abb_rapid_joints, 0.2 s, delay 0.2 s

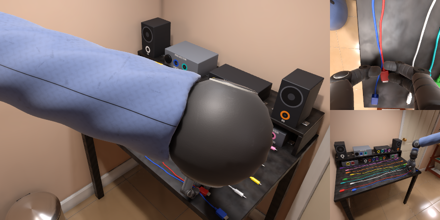R joints 102 121 -132 104 -63 -19 125, 159 -845 3, -7 -9 -99, 60 -80 3, 10, tips 0 -20 158, 15 5 159, -15 18 160. Torso joints 827. Base. Camera -411 -650 775, 80 -10 -60, -12 -99 1
MoveAbsJ [102.0,120.8,-131.6,103.7,-62.8,-19.4,125.2], vmax, fine, tool0;
g_MoveTo 9.7;
Set_thumb [0.0,-20.4,158.1];
Set_index [15.2,5.1,159.2];
Set_middle [-15.2,18.4,159.9];
Set_torso [827.0];
Set_base [0.0,0.0,0.0];

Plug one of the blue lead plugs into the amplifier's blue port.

MoveAbsJ [100.4,121.3,-128.4,105.1,-64.7,-19.0,126.0], vmax, fine, tool0;
g_MoveTo 0.0;
Set_thumb [0.0,-7.7,151.6];
Set_index [15.2,-4.4,154.3];
Set_middle [-15.2,6.8,154.8];
